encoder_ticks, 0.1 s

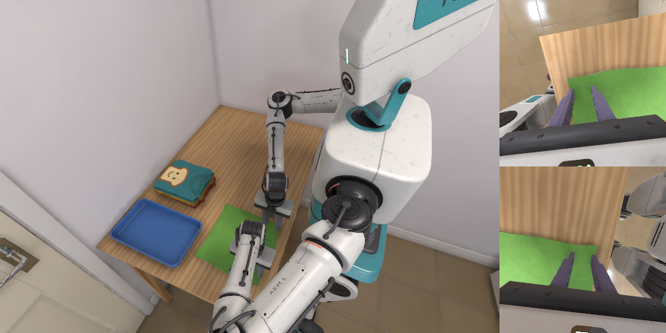R joints 79 -7 -111 103 75 -74 22, 250 86 811, 0 -1 -100, -100 -4 0, 38. L joints 77 73 -117 140 56 -69 -13, 241 271 812, 0 0 -100, 100 4 0, 39. Torso joints 398. Base. Camera 105 548 1662, 31 -60 -74, -90 -44 -1
2949,1964,789,3214,2899,1202,2293,38,2921,2880,718,3640,2682,1262,1898,39,398,0,0,2048

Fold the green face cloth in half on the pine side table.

2936,1961,777,3205,2885,1211,2293,38,2902,2870,711,3625,2660,1277,1906,39,398,0,0,2048
